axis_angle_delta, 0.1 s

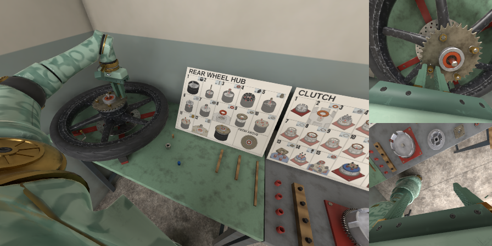R 313 -477 341, 1 1 -100, 1 -100 -1, 110. L 433 606 169, -1 1 -100, -29 96 1, 19. Base. Head 35 45. Camera 151 47 531, 58 41 -71, 57 -82 0

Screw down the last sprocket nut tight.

left position: 0.0 0.0 0.0; rotation: 0.00 0.00 1.00 7.0; gripper: 0.7
head: -0.2 0.1
